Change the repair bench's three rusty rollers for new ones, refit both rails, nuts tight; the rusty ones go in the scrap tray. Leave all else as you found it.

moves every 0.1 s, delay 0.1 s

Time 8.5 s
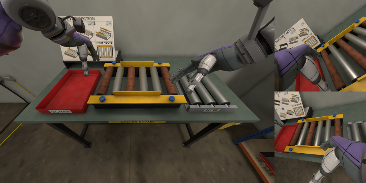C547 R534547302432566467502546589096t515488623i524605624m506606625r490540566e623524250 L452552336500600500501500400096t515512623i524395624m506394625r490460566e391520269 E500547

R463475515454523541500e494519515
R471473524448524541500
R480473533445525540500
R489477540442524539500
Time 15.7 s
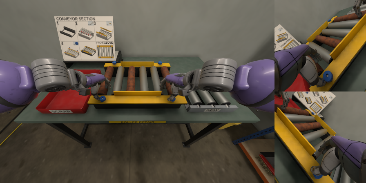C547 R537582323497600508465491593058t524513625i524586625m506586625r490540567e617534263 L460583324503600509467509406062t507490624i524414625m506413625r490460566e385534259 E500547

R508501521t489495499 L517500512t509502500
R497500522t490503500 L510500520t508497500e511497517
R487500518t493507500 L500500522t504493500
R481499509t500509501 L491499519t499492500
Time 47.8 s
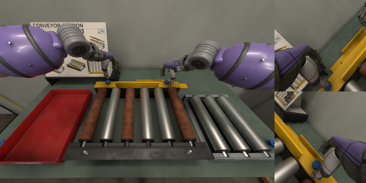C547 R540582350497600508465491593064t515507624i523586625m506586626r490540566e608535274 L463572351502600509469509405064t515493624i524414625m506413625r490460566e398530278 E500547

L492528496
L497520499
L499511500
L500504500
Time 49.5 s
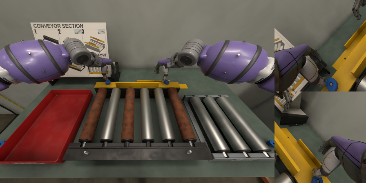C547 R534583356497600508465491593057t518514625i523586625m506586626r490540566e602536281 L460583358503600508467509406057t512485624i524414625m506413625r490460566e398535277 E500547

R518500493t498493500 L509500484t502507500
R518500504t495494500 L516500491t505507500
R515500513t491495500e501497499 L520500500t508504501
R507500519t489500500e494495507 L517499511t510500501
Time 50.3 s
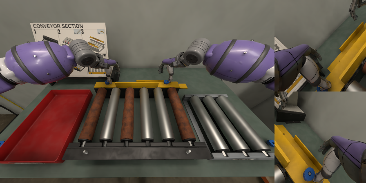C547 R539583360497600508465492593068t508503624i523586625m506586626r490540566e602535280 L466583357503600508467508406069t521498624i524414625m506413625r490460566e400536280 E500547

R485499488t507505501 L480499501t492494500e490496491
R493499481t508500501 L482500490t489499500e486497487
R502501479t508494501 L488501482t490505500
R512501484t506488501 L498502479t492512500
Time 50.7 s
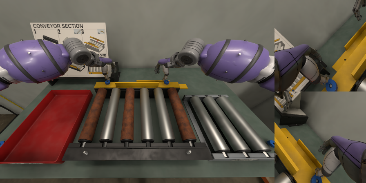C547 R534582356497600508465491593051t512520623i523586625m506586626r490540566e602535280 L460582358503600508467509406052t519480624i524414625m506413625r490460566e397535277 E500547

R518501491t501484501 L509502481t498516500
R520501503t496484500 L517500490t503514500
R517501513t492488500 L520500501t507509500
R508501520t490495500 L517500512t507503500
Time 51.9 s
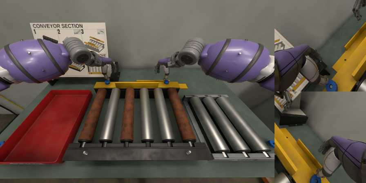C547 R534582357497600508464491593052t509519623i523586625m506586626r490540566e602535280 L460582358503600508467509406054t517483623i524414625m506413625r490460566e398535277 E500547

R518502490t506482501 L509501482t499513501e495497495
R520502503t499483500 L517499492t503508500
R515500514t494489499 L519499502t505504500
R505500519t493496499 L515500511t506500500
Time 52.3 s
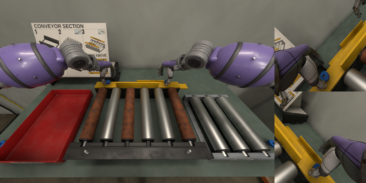C547 R539582352497600508465491593063t525508625i523586625m506586626r490540566e606535276 L461582352503600508467509406067t508495624i524414625m506413625r490460566e396535275 E500547

R497500521t491502500 L509500519t506496501
R488499518t492508500 L500500522t503492501
R480499511t498511501 L490500520t499490501
R477499497t504510501 L480500511t496490500
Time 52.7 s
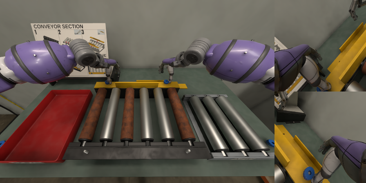C547 R539582360497600507465492593073t510498623i523586625m506586626r490540566e602535280 L466582357503600508467508406072t520500624i524414625m506413625r490460566e400535280 E500547

R480499485t509508501 L474500500t492494500
R486500477t514503501e505497496 L477500488t492500499
R497501475t513494501 L483501481t493505500
R515500480t507493500 L499500476t498505500e487498486
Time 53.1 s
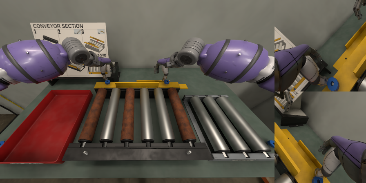C547 R533582357497600508464491593055t510516623i523586625m506586626r490540566e601535281 L459582359503600508467508406058t516487624i524414625m506413625r490460566e397535276 E500547

R525499488t500496500 L511499476t501504500e493497492
R519499495t497497500 L511499484t502502500e497497497
R507500498 Lt502501500e500500500
Rt498499500
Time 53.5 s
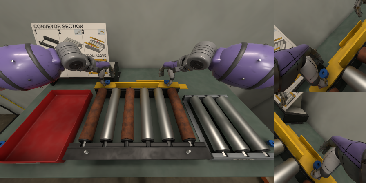C547 R540582350497600508465491593063t517508624i523586625m506586626r490540566e608534275 L460582349503600509467509406064t514492624i524414625m506413625r490460566e393535273 E500547

hold
R501501502 L502500501
R503501512 L510500507
R504500523 L517501514
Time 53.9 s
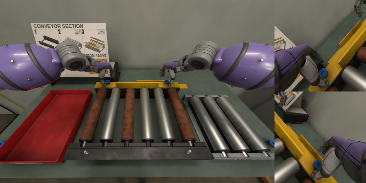C547 R540582350497600508465491593064t516507624i523586625m506586626r490540566e608534274 L460582349503600508467509406064t515492624i524414625m506413625r490460566e393535273 E500547

R500500526 L516501519
R495500523t499505501 L510500520
R486500516t502508501 L499500521t499491500
R480500508t505509501 L489500518t496490500
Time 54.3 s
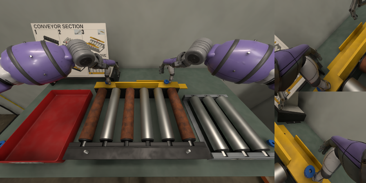C547 R540582359497600508465492593070t511501624i523586625m506586626r490540566e603535279 L466582355503600508467508406071t518500624i524414625m506413625r490460566e399536279 E500547

R481499496t507507501 L482500509t493492500
R485499487t508503500 L480500499t493498500
R495499481t505499500 L484500488t496501500
R504500481t502497500 L491500482t498504500e486497486
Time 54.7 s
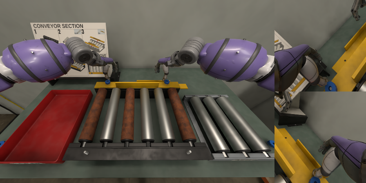C547 R534582359497600508465492593058t516513625i523586625m506586626r490540566e601535281 L461582359503600508467508406058t514487624i524414625m506413625r490460566e399536278 E500547

R513501486t500495500 L501500482t500505500e491496491
R518501493t497493500 L509500484t502507500
R519501503t494492500 L516500491t505507500
R516500512t489493500 L520499500t508505501
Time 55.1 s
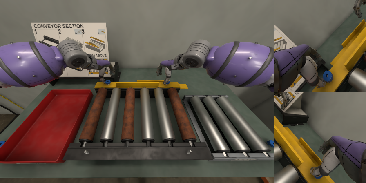C547 R537582353497600508465491593060t524511624i523586625m506586626r490540566e606535277 L460582353503600508467509406062t508490624i524414625m506413625r490460566e395535274 E500547

R508501520t487499500e494495507 L518500511t509501501
R498501522t487507500e489498511 L512500519t509496501
R488500518t493512500e487501512 L501500522t505491501
R481500509t500512500e487500512 L491499519t500490501
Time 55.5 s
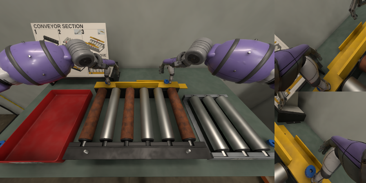C547 R540582359497600508465492593073t510498624i523586625m506586626r490540566e603535279 L466582355503600508467508406073t519501624i524414625m506413625r490460566e399535279 E500547

R480499496t504509500 L483500510t495491500
R482499486t507504501 L480499500t491495500
R489500479t508499501 L483500489t490500500
R499501476t507495501 L489501482t491506500
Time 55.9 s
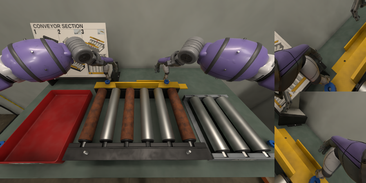C547 R533581358497600508465491593056t509515623i523586625m506586626r490540566e600535282 L461582359503600508467509406056t521484624i524414625m506413625r490460566e399535278 E500547

R515500481t504494501 L499501480t495511500
R525499488t501495500 L509501483t500514500
R519499494t499497500 L517501491t504512500
L520500500t507507500
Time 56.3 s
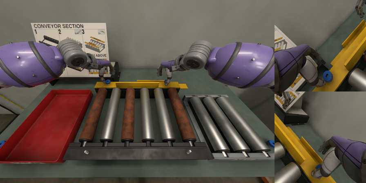C547 R538582351497600508465491593062t517509625i523586625m506586626r490540566e607535276 L460582353503600508467509406062t507490624i524414625m506413625r490460566e395535274 E500547

L517499511t509501500e513497514
L510499519t507497501
L500500521t502495500
L490500518t498495500
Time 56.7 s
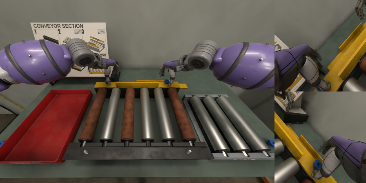C547 R540581350497600508465491593064t515508624i523586625m506586626r490540566e608535275 L466581355503600508467508406071t519499624i524414625m506413625r490460566e399534279 E500547

L481500510t495495500
L476500500t492500500
L477501489t493504500
L485500481t496506500
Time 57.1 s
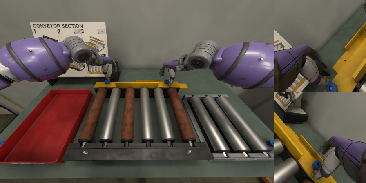C547 R540581350497600508465491593064t515508624i523586625m506586626r490540566e608535274 L460581359503600508467508406059t517487624i524414625m506413625r490460566e398535278 E500547

L500499477
L511499476t501501500
L511500485
hold
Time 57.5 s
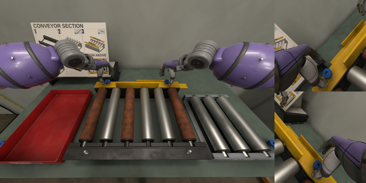C547 R540581350497600508465491593064t515508624i523586625m506586626r490540566e608535275 L459581350503600508467509406065t513493624i524414625m506413625r490460566e393535273 E500547

hold
L500500500
R500500500500501500500t500503500i500497500m500497500 L500500499500501500500t500496500i500504500m500503500
R501501499499506499500t500508500i500492500m500491500e498497502 L500500498499504501500t500491500i500509500m500508500
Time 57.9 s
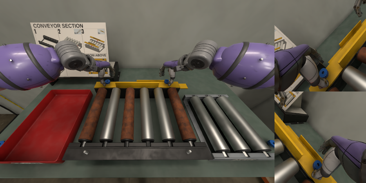C547 R540581350497600508465491593064t515508624i523586625m506586626r490540566e608535274 L460581349503600508467509406065t515493624i524414625m506413625r490460566e393535272 E500547

R501502497498511499500t500512500i500488500m500488500 L499502497497508501500t500487500i500513500m500512500
R501502495497515499500t500511500i500488500m500488500 L498502496496512501500t500488500i500512500m500512500
R502503494496518499500t500510500i500488500m500487500 L497503495496514502500t500490500i500512500m500512500
R503501495496517499500t500510500i500488500m500488500 L498501495497513502500t500491500i500511500m500511500
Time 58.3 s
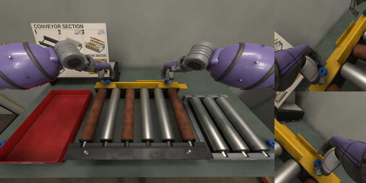C547 R540583349499600505478495598041t515518625i523574625m506574626r490540566e607535276 L460583348502600504457505410040t515481624i524427625m506425625r490460566e393535272 E500547

R502501496496514500500t500510500i500495500m500494500 L499502496497510502500t500491500i500505500m500507500
R501501498498509500500t500504500i500495500m500496500 L500501498498506501500t500497500i500504500m500505500
Rt500502499i500497499m500496498 Lt500501500i499501500m500501500
Rt501510497i499492498m500492497r500500498 Lt501494498i499505499m500504499r500500499
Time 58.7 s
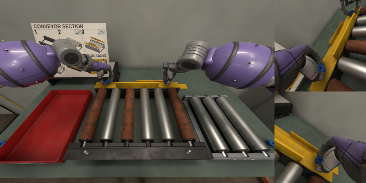C547 R541583347499600501499499600023t515527625i524565626m506565626r490540566e604535278 L459583346500600500444500417023t515473625i524435626m506435625r490460566e393534272 E500547

Rt502519494i498489497m499489495r500500497 Lt502484495i498509497m500507497r500500497
R500500499t502522493i498489496m499488495r500500497 Lt502478493i498512496m500510495
Rt502522493i498488496m499487495r500500497 Lr500500497
Rr500500497 Li498512496m500510496r500500497
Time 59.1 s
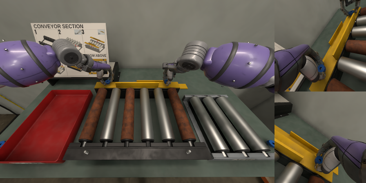C547 R541583347500600501499499600020t515528624i524563625m506563625r490540563e604535278 L459583346500600500444500417020t515471624i524436625m506436625r490460564e393534272 E500547

Rr500500497
Ri498488496r500500497 Lr500500497
hold
Rr500501497 Lr500499497
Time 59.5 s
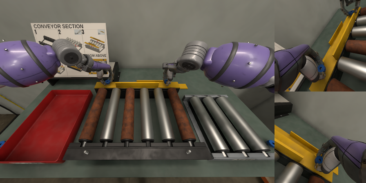C547 R541583347500600501499499600020t515528624i524563625m505563625r490540560e604535278 L459583346500600500444500417020t515471624i524437625m506437624r490460560e393534272 E500547

R500500499500499500500 L500500499500499500500
R500500499499493500500 L500500499500494500500
R500500499499486500500r500501499e506496495 L500500499500487500500r500499498e500496500
R500499499500481500500 L500500499500481500500
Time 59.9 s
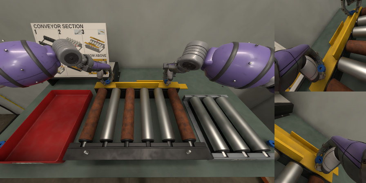C547 R541583347500600500495500600019t516528624i523563625m505563625r490541557e605535278 L459583346500600500447500415020t515471624i524437625m506437625r490459557e393534272 E500547

R500499499500478500500 L500499499500478500500
R500500499500477500500 L500499499500477500500
R500499499500476500500 L500499499500476500500
R500499499500476501500 L500499499500476500500
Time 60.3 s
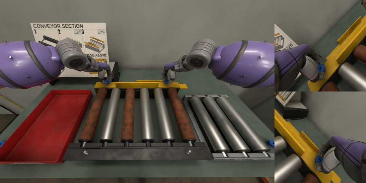C547 R541583347500600500465500594019t516528624i523563625m505562625r490542556e607534275 L459583346500600500475500403020t515471624i524437625m506436625r490458556e394533273 E500547

R500499499499476501500 L500499499500476501500
R500498499500478500500t499521493r500501500 L500499499500479501500e512497512
R500497499500482500500 L500498499500483500500
R500495499500487500500 L500496499500488500500
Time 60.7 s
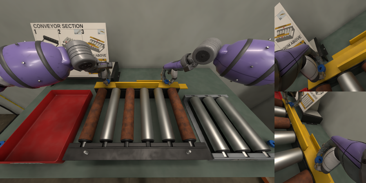C547 R541583347500600500437500577019t516528624i523563625m505562625r490542556e608534274 L459583346500600500508500400020t515471624i524437625m506437625r490458556e398534278 E500547

R500491499500492500500 L500493499500493500500
R500484499 L500486499
R500481499e500490501 L500482499
R500489500 L500489500
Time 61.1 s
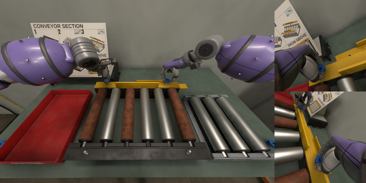C547 R541579347500600500427500569019t515528624i523563625m505563626r490543556e608534275 L459580345500600501520500402020t515471624i524437625m506437625r490458556e400532280 E500547

R500496501
L500499501
hold
hold
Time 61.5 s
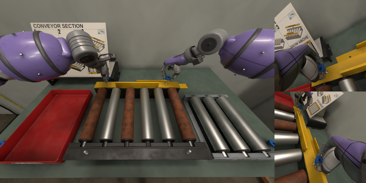C547 R541576347500600500427500569019t515528624i523563625m505563626r490543556e608532275 L459576345500600500520500402020t515471624i524437625m506437625r490458556e400531280 E500547

hold
R508500500500502500500 L492500500
R519500500500504500500 L481500500500501500500
R535500500500508500500 L465500500500502500500
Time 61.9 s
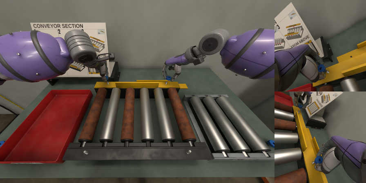C547 R543576347500600500429500570019t515528624i523563625m505563626r490543556e608532274 L457576346500600500520500402020t515471624i524437625m506437625r490458556e399531279 E500547

R549500500500511500500 L450501499499503500500e473497469
R559501498500513500500 L441501497e470496462
R563501496500515500500 L437502496500502500500e473498461
R565504493500516500500 L435504493
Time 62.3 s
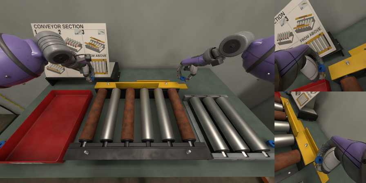C547 R565577347500600500441500581019t515528624i523563625m505563626r490543556e615532265 L435577345500600500516500401020t515471624i524437625m506437625r490458556e389531267 E500547

R564504490500517500500 L435504490
R565506487500518500500 L435506486
R564507485500519500500 L437507484
R563508484499519500500 L438508483500499500500
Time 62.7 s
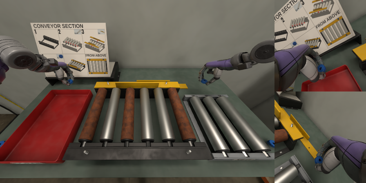C547 R593579342500600500464499593019t515528624i523563625m505563626r490543556e623532250 L408579340500600500515500401020t515471624i524437625m506437625r490458556e380531250 E500547

R562508484500518499500 L438508484
R562508484500518499500 L437507484500499500500
R563509483500519500500 L436508483500498500500
R558512485500517500500 L441512484
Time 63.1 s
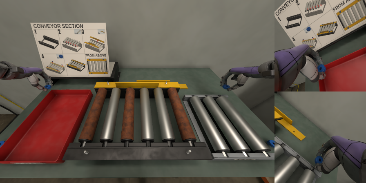C547 R619582336500600500490500600019t515528624i523563625m505563626r490543556e626531238 L381582333500600500517500401020t515471624i524437625m506437625r490458556e376531236 E500547

R555518486500516500500 L445518486500499501500
R544527489500513499500 L456528489
R532535492500510499500 L468536492
R519540495500506499500 L480540495
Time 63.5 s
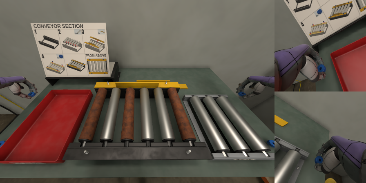C547 R640591330500600500512500599019t515528624i523563625m505563626r490543556e627531233 L360592327500600500518500402020t515471624i524437625m506437625r490458556e375531231 E500547

R510540497500503500500 L489540497
R504532499 L496532499
R501522500 L499522500
R500512500 L501512500
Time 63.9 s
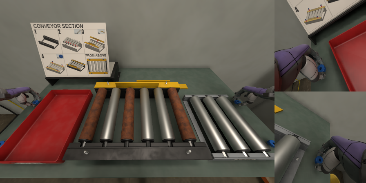C547 R645606329499600500516500599019t515528624i523563625m505563626r490543556e626534236 L356606326500600500518500402020t515471624i524437625m506437625r490458556e376534234 E500547

hold
hold
hold
Rt500511497i499494498m500494497 Lt501489497i499506498m500505498
Rt500501500i500500501m500499500 Lt501500500i500500501m500501500
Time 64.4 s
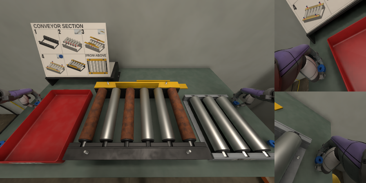C547 R645608329500600500516500599019t515528624i523563625m505562625r490543556e626535237 L356608326500600500518500402020t515471624i524437625m506437625r490458556e376534235 E500547

Rt500499500i500501500m500501500 Lt500501500i500499500m500499500
Rt500499500i500502500m500502500 Lt500501500i500498500m500498500
Rt500499500i500503500m500502500 Lt500501500m500498500
Rt500498500i500503500m500503500 Lt500502500i500497500m500497500
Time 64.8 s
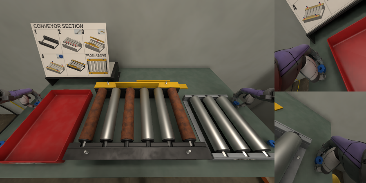C547 R644608329500600500516500599024t515525624i523565625m505564625r490543556e626535237 L356608326500600500518500402024t515474624i524435625m506435625r490458556e376534235 E500547

Rt500494500i500508500m500509500r500499504 Lt500506500i500493500m500494500r500501504
Ri500509500m501510500r500498506 Lt500505500i500492500r500502506
Rt500497500i500508500m501509500r500497507 Lt500503500i500492500m500496500r500502506
Rt500501500i500505500m501506500r500499505 Lr500501506
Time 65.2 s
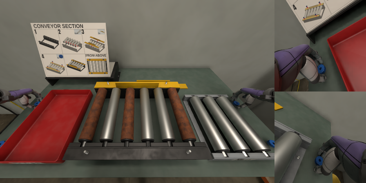C547 R644608329500600500516500599037t515520624i523572625m506573625r490541561e626535237 L356608326500600500518500402035t515478624i524428625m506429625r490460560e376534235 E500547

R501496500t500501500m501503500r500500504 L500496500
R501488500m501501500r500500502 L500488500r500500503
R498474501i500498500m500498500 L501474500i500502500
R494460501i500497500m500496500 L505460500i500503500
